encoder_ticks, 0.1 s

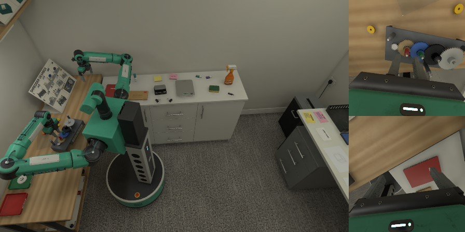R joints 114 79 -90 111 -77 111 -141, 457 -463 214, 1 0 -100, -8 -100 0, 110. L joints 117 34 -101 121 111 -83 83, 446 95 152, 1 0 -100, 1 -100 0, 30. Torso joints 518. Base. Camera -552 720 1406, 13 -60 -79, -98 -20 0
3350,2948,1028,3308,1176,3305,438,110,3378,2439,899,3421,3307,1106,2997,30,518,0,0,2048

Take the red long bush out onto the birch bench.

3350,2948,1028,3308,1176,3305,438,110,3374,2439,896,3422,3303,1109,2998,30,518,0,0,2048
